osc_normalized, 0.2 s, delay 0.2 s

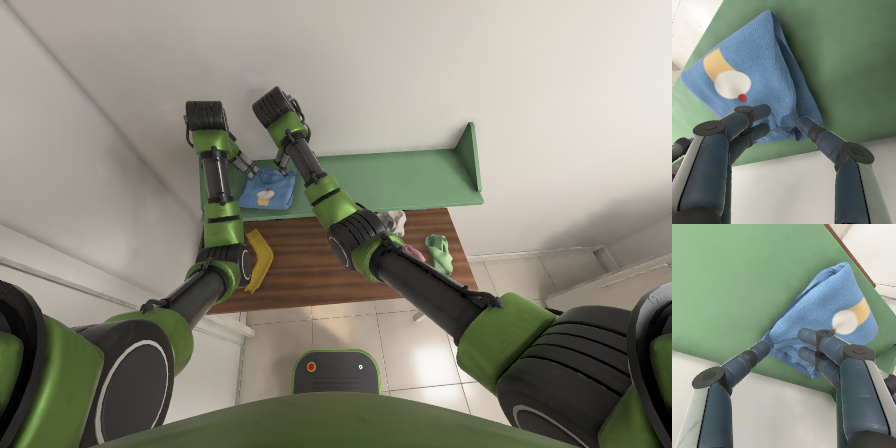R 662 140 1254, -1 22 -98, -70 70 17, 29, tips 0 -24 145, 12 23 147, -12 22 146. L 657 282 1239, 3 -31 -95, 57 78 -24, 28, tips 0 23 146, 12 -22 147, -12 -23 146. Base. Camera 105 3 1830, 52 0 -85, 0 -100 0

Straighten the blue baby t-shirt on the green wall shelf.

[-0.003, -0.001, -0.002, 0.000, 0.000, 0.000, 0.54, 0.000, 0.000, 0.000, 0.000, 0.000, 0.000, 0.000, 0.000, 0.000, -0.001, -0.010, -0.055, 0.000, 0.000, 0.000, 0.54, 0.000, 0.000, 0.000, 0.000, 0.000, 0.000, 0.000, 0.000, 0.000, 0.000, 0.000, 0.000]
